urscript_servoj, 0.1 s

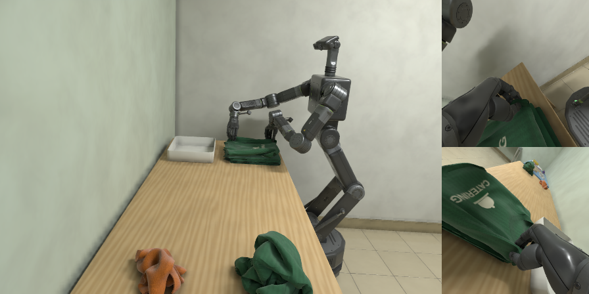R joints 61 25 -67 59 99 -66 -68, 541 -105 86, 0 3 -100, 4 100 3, 3, tips 16 41 123, 16 60 126, 3 57 125, -13 52 122, -27 53 110. L joints 29 11 -59 109 -134 76 161, 284 -102 87, 0 -3 -100, -3 100 -3, 0, tips 16 -46 122, 25 -59 126, 3 -58 126, -13 -51 122, -27 -53 109. Torso joints 377. Base. Camera 581 2065 678, 2 -96 -29, -100 -4 5
servoj([1.0652, 0.4440, -1.1685, 1.0257, 1.7213, -1.1549, -1.1843]) # right
rq_move(248) # right
set_thumb([0.016, 0.041, 0.123]) # right
set_index([0.016, 0.060, 0.126]) # right
set_middle([0.003, 0.057, 0.125]) # right
set_ring([-0.013, 0.052, 0.122]) # right
set_little([-0.027, 0.053, 0.110]) # right
servoj([0.5123, 0.1956, -1.0316, 1.9032, -2.3383, 1.3233, 2.8031]) # left
rq_move(255) # left
set_thumb([0.016, -0.046, 0.122]) # left
set_index([0.025, -0.059, 0.126]) # left
set_middle([0.003, -0.058, 0.126]) # left
set_ring([-0.013, -0.051, 0.122]) # left
set_little([-0.027, -0.053, 0.109]) # left
set_torso([0.377])
set_base([0.000, 0.000, 0.0000])

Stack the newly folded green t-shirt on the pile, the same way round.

servoj([1.0660, 0.4428, -1.1694, 1.0247, 1.7200, -1.1543, -1.1825]) # right
rq_move(255) # right
set_thumb([0.020, 0.074, 0.105]) # right
set_index([0.020, 0.036, 0.116]) # right
set_middle([0.005, 0.048, 0.120]) # right
set_ring([-0.013, 0.052, 0.121]) # right
servoj([0.5131, 0.1994, -1.0284, 1.9033, -2.3334, 1.3234, 2.7999]) # left
set_thumb([0.021, -0.076, 0.104]) # left
set_index([0.019, -0.036, 0.116]) # left
set_middle([0.005, -0.046, 0.120]) # left
set_base([0.000, 0.000, 0.0001])
